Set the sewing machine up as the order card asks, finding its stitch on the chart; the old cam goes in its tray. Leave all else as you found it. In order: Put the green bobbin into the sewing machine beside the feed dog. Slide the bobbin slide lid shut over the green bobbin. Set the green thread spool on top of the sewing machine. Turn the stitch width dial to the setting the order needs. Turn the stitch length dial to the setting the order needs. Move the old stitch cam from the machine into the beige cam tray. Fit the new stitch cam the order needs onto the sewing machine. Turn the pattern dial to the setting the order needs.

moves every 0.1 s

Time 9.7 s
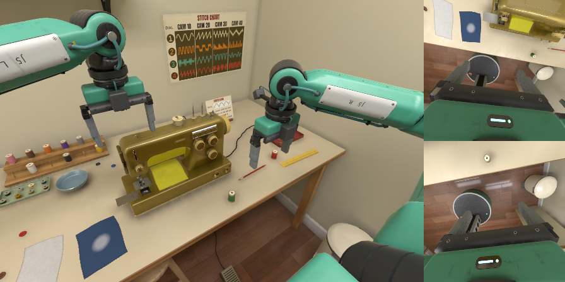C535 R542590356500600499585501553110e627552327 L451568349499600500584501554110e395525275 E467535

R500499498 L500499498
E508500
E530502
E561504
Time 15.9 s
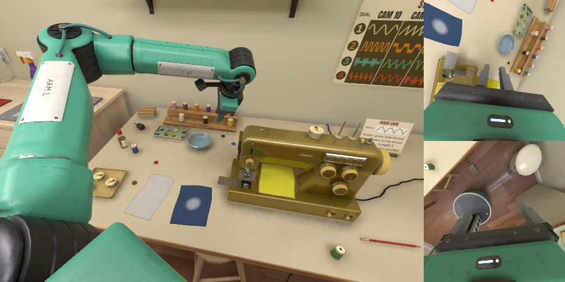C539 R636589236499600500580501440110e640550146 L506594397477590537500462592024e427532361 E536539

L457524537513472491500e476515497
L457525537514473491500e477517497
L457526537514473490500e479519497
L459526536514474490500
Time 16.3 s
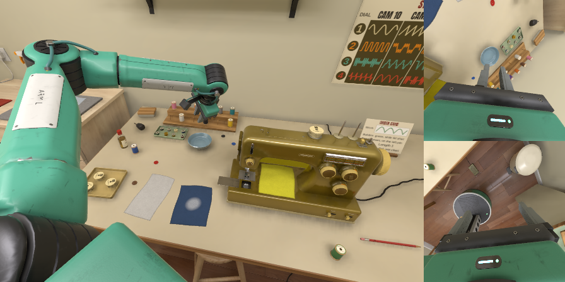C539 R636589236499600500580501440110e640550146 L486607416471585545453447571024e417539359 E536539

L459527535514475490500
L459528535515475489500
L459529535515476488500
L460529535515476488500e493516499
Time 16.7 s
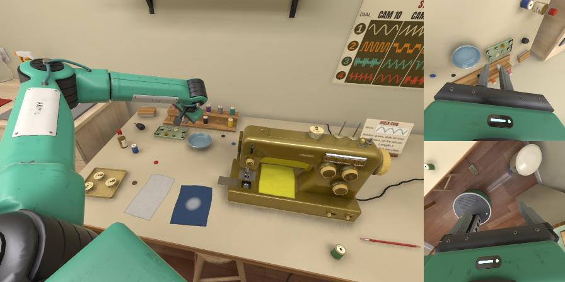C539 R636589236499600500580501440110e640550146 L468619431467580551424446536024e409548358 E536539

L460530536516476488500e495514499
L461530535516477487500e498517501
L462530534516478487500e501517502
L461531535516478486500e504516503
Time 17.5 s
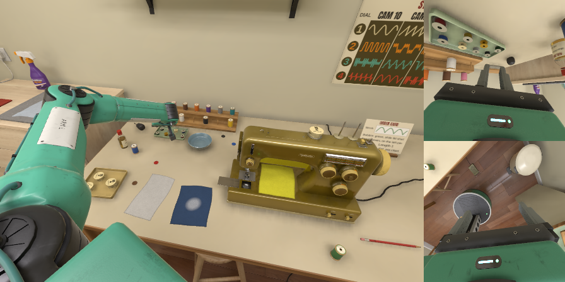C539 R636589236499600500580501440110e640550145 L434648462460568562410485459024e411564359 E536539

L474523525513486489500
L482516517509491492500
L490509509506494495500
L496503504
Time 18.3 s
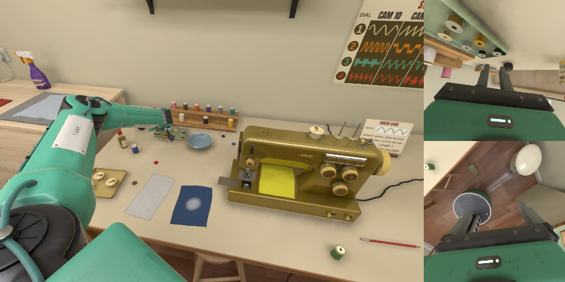C539 R636589236499600500580501440110e640550145 L427654469459564564416499446024e416571361 E536539

L501501498
L501504497
L501508497
L502510497
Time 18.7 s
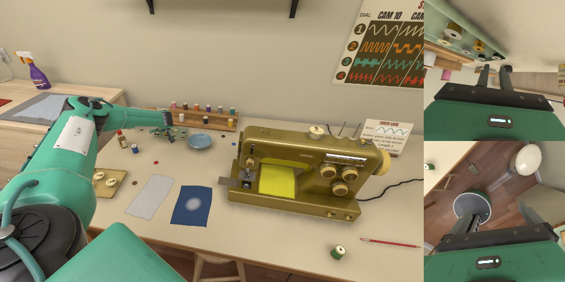C539 R636589236499600500580501440110e640550146 L427657468459564564416500446024e416572361 E536539

L502510497
L500508497
L499505498e505501501
L500502499
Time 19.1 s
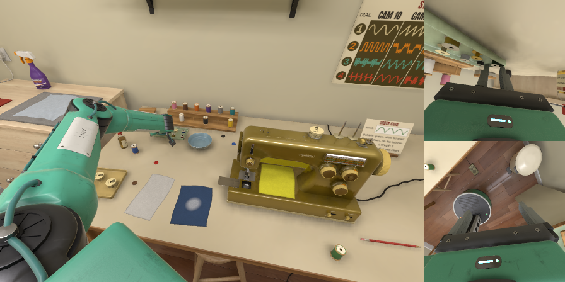C539 R636589236499600500580500440110e640550145 L428661468459564564416499446024e418573361 E536539

hold
hold
L500499499501500499491
hold
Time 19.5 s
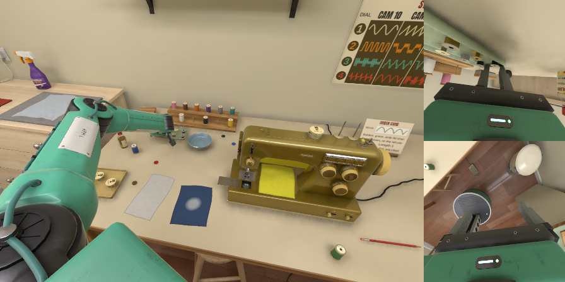C539 R636589236499600500580501440110e640550146 L428661468459564565416500446019e418573361 E536539

L499499499500500500500
hold
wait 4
L500499498
hold
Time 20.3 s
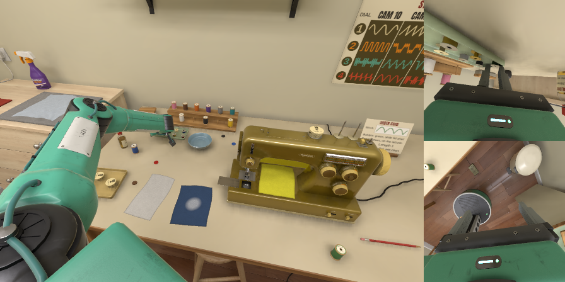C539 R636589236499600500580501440110e640550146 L428661467459564565416500446019e418573361 E536539

hold
L499498499
hold
hold
L500494499
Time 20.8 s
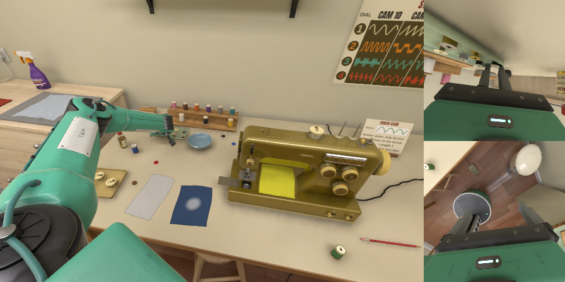C539 R636589236499600500580501440110e640550146 L428661467459564565416500446019e418573361 E536539

L501488498
L503481493
L506475486500501500500
L513475474500502500500
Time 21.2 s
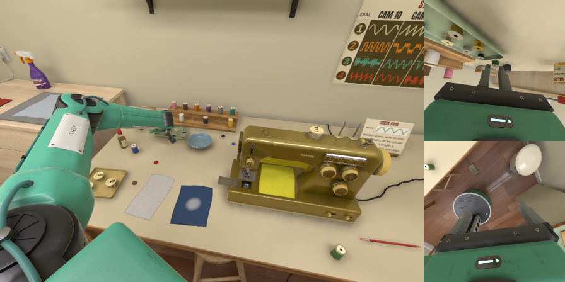C539 R636589236499600500580500440110e640550145 L429653464459564565415500447019e412569359 E536539

L521478462500502500500
L526481453500503500500e477485489
L529484450499504500500
L530486448499504500500
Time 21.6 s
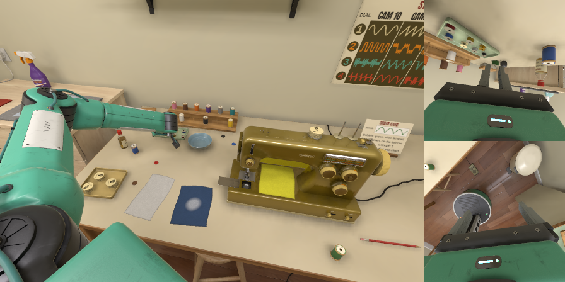C539 R636589236499600500580501440110e640550146 L440645446463564567413500451019e401563354 E536539

L530487448499503500500
L532487448500504500500
L533488448500504500500e497497499
L534490448499504500500e502496502
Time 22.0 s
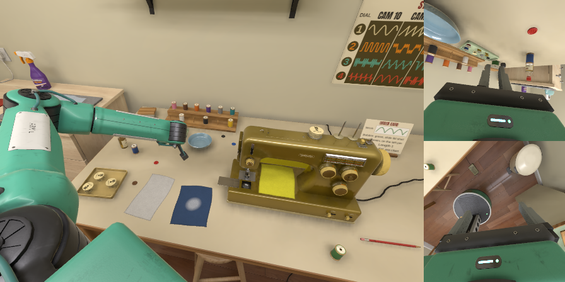C539 R636589236499600500580500440110e641550146 L454639423467564569410500456019e396561351 E536539

L535490449499504500500e508498505
L536491450500504500500e513499509
L537493451500504500500e519500512
L539494452499505500500e526501515
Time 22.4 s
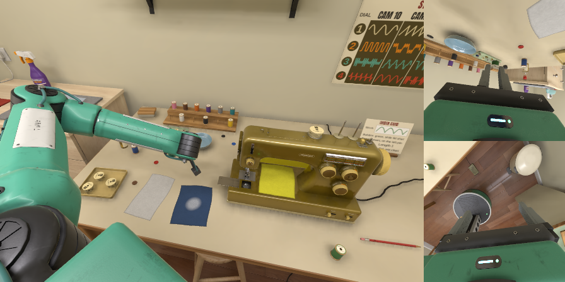C539 R636589236499600500580501440110e641550146 L469635402471565571407501462019e401561354 E536539

L541495453499505500500e532500518
L542496454500504500500e540502520
L544497455500504500500e547504521
L545498458500505500500e553506519
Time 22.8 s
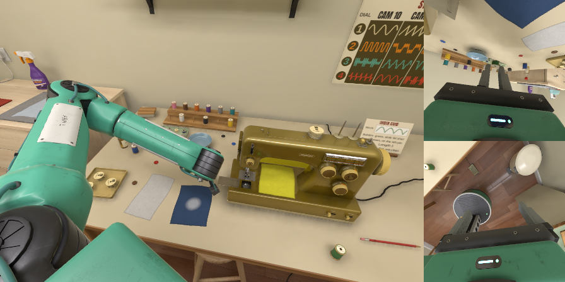C539 R636589236499600500580500440110e640550146 L485633384476565572405501468019e417561362 E536539

L547498460500505500500e557508517
L549500463500505500500e563508514
L550502465500506500500e569498511
L553502469500506500500e571496506
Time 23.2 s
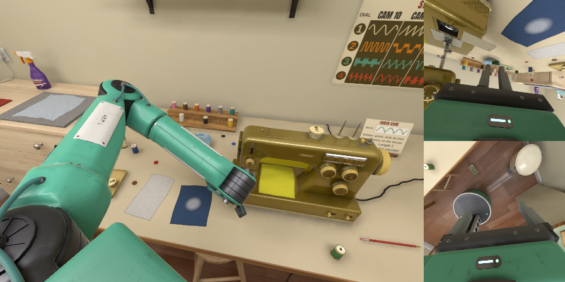C539 R636589236499600500580500440110e640551146 L506633367481565574403500475019e444563368 E536539

L554502473500505500500e569495501
L549506480500504500500e563495496
L541509489500504500500e548498494
L528511498500503500500
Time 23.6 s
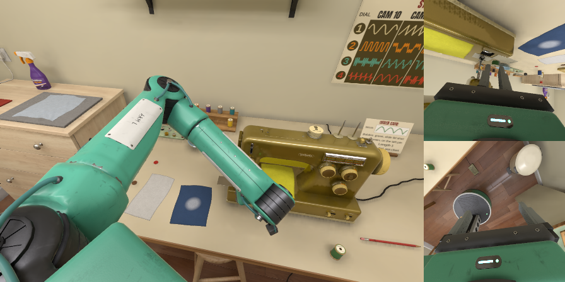C539 R636589236499600500580501440110e640550146 L528635357486564576402500482019e470561367 E536539

L516511504500502499500
L505509506
L500506505
L498502503500501500500
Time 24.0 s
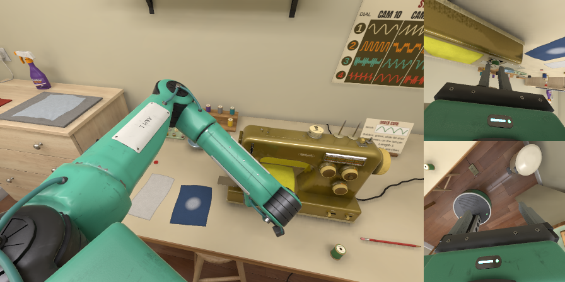C539 R636588236499600500580501440110e640550146 L534640359488564576401500485019e473564366 E536539

hold
L499499500
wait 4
L498500500
hold
hold
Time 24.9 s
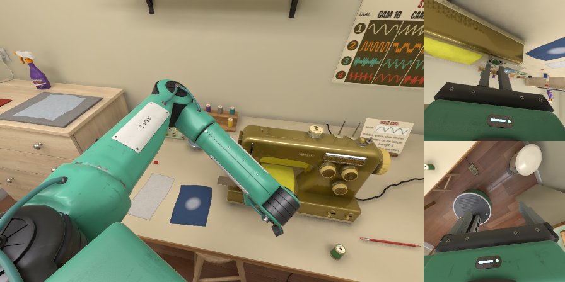C539 R636588236499600500580501440110e640550146 L534640359489564576401500485019e472564366 E536539

hold
L498499503
L497499508
L495500515
L493501519
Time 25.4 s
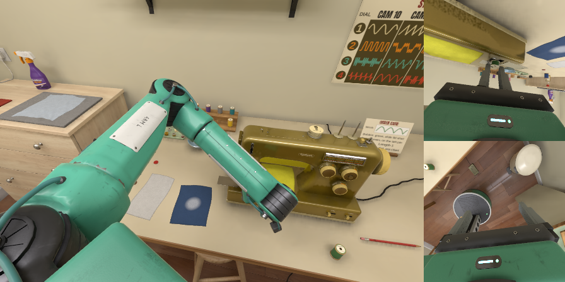C539 R636588236499600500580501440110e640550146 L533640363489564576401500485019e470563367 E536539

L493503517
L495505512
L497506506
L499507501
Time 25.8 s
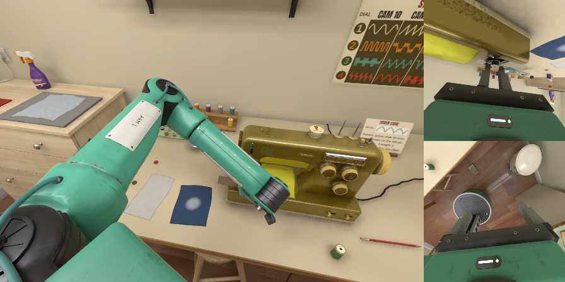C539 R636588236499600500580501440110e640550146 L532642368489564576401500485019e466563367 E536539

L500506500
L499503500
hold
L498500499
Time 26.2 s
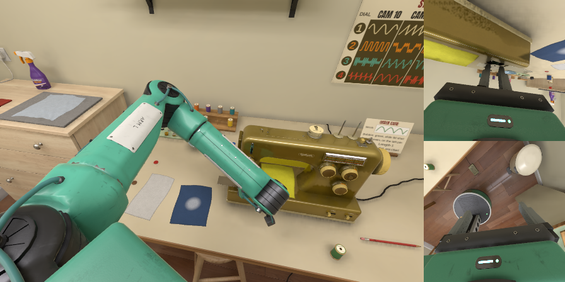C539 R636588236499600500580501440110e640550146 L532645368489564576401500485019e467564367 E536539

hold
hold
L499499500500500500510
L499499500500500500506
hold
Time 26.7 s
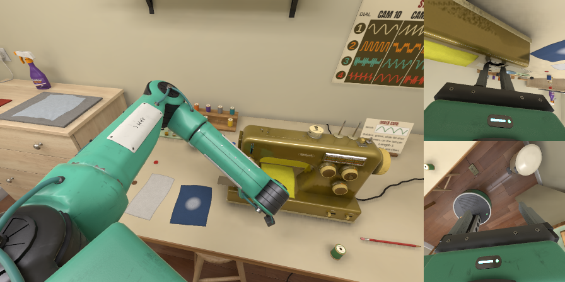C539 R636588236499600500580501440110e640550146 L532645368489564576401500485025e467565367 E536539

hold
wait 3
L498495500
L495491500
L484491503e486491502
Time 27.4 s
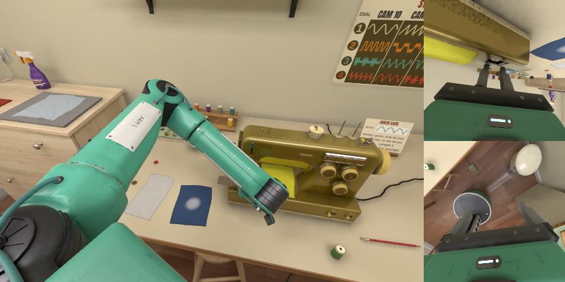C539 R636588236499600500580501440110e640550146 L531643368489564576401500485025e466563367 E536539

L472494506e474491503
L462497508500500498500e465492503
L459500508500500497491
L463502508501500497500
